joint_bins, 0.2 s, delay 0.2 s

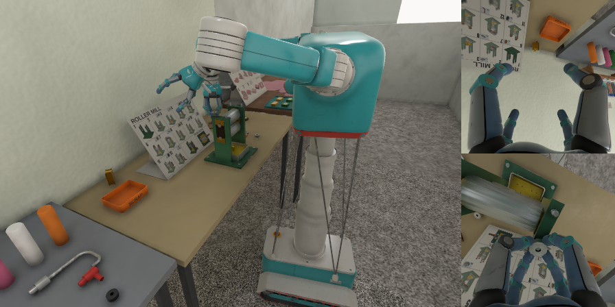R joints 90 16 -73 74 -91 90 -160, 458 30 249, 1 0 -100, 57 82 0, 22, tips 0 -18 122, 18 0 123, 0 17 122, -17 0 122. L joints 97 68 -84 126 -128 80 -130, 523 241 381, 76 13 -63, -56 62 -55, 103, tips 0 59 123, 59 0 123, 0 -58 124, -59 0 123. Torso joints 489. Base. Camera 98 994 619, 26 -83 -49, -96 -26 -6

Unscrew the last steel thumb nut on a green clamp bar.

128 128 128 128 128 128 153 61 128 125 128 131 128 128 128 131 128 125 128 128 128 128 128 128 128 128 128 209 128 128 128 128 128 128 128 128 128 128 128 128 128 128 128 128
